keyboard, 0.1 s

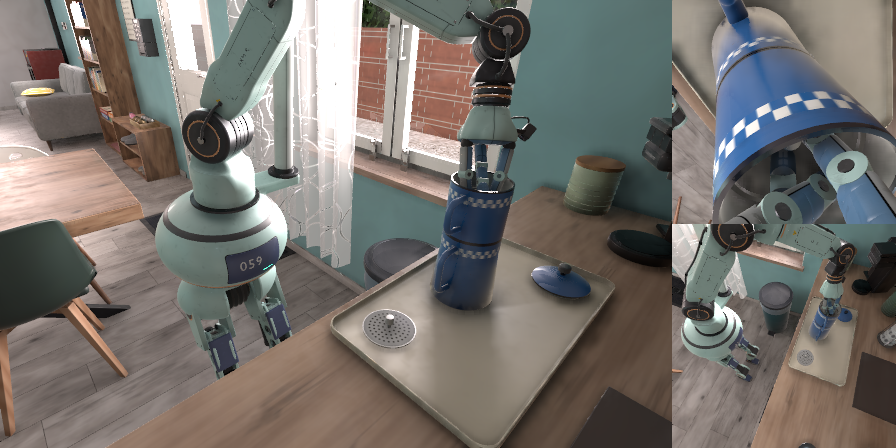R 245 264 591, -5 96 -28, -15 -29 -95, 30, tips 0 34 130, 12 13 155, -16 8 156. Base. Camera 463, 0 47 88, 100 -1 0

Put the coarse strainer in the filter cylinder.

> r11 s1
